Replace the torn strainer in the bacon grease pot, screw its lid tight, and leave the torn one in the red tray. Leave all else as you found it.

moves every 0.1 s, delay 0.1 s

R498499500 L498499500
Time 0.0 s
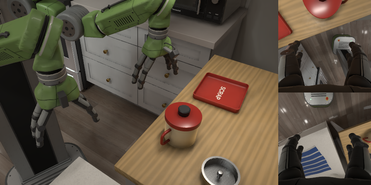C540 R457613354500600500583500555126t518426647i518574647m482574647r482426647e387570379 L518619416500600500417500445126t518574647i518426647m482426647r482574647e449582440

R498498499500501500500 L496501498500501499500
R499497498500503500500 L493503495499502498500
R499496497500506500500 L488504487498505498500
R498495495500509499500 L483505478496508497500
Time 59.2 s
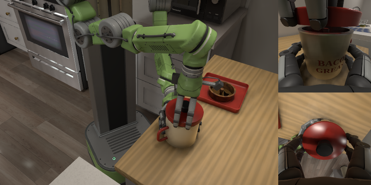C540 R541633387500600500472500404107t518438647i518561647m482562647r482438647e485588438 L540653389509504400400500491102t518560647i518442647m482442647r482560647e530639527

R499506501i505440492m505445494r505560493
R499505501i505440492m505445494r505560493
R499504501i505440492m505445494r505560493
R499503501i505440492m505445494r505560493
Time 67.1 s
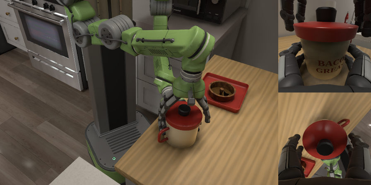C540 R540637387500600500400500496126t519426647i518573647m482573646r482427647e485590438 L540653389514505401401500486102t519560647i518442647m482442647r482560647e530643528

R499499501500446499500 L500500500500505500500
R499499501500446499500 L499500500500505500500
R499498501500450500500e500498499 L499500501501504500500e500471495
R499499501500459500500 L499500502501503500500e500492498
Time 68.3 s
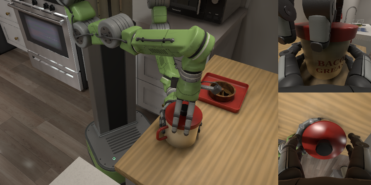C540 R540637387500600500471500404125t519429647i518570647m482570647r482430647e485588439 L540653389504505400400500496102t519560647i518442647m482442647r482560647e530633526

R499499501500502500500t500503500i500496500m500495500r500504500
R499499501500503500500t500503500i500496500m500495500r500505500
Rt500503500i500496500m500495500r500504500
R499500500500502500500t500503500i500496500m500495500r500504500
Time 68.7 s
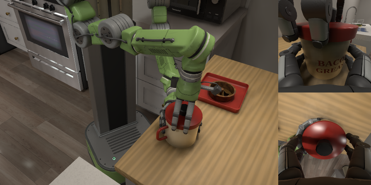C540 R540637388499600500468500405115t519434647i518564647m482563647r482435647e485588439 L540653389504505400400500496102t519560647i518442647m482442647r482560647e530633526

R499499500500503500500t500503500i500496500m500499500r500499500
R499499500500504500500t500503499
R500499501500507499500t500506501i500490501m500488502r500513502 L499500500500499500500
R499499501500515499500t500521503i500469502m500465501r500537502 L499500500500498500500
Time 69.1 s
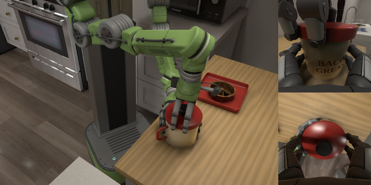C540 R540637387499600500463500407110t519436646i518562647m482563646r482434646e485589439 L540653389504505400400500496102t519560647i518442647m482442647r482560647e530633526

R499499501500526500500t500535501i500448495m500445494r500556495 L499500500500497500500
R499500501500538500500t500538500i500442493m500440491r500559493 L498500500500496500500
R500500501500546500500t499537499 L498500500500495500500
R500500501500550501500 L499500500501495500500
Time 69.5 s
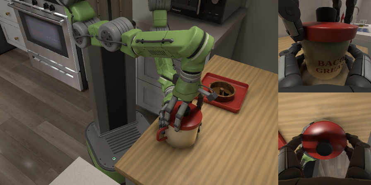C540 R540637387500600500420500440106t519439648i518561647m482561647r482438647e485592438 L540653389509504401400500491102t519560647i518442647m482442647r482560647e530640527

R500500501500551500500 L499500500501495500500
R501500502500552500500i500443492 L499500501500495500500
R501500502500552501500e502503499 L499500501500495499500
R501500501500551501500 L499500500500495500500
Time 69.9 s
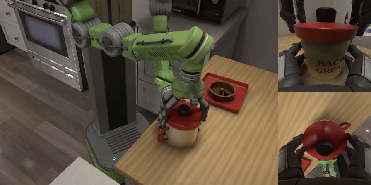C540 R540637387500600500401500514106t519439647i518561647m482561647r482438647e486596438 L540653389516505401401500484102t519560647i518442647m482442647r482560647e530644527

R500500501500551500500e501501499 L498500500500495500500e500503498
R500500502500551500500 L498500501500495500500
R500500502500552500500e501499500 L498500501500495500500
R501500502500552500500 L498500501500495500500
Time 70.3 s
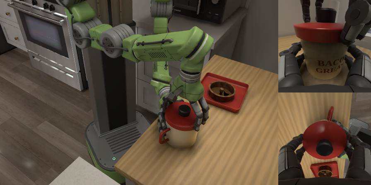C540 R540637387500600500431500573106t519439647i518561647m482561647r482438647e486597438 L540653388522505402402500478102t519560647i518442647m482441647r482559647e530645527

R501500502501551500500e501497499 L498500501500495500500
R500500501501551500500 L498500501501495500500
R500500501500552500500e501499499 L498500501501495500500
R500500501500552500500 L498500501500495500500
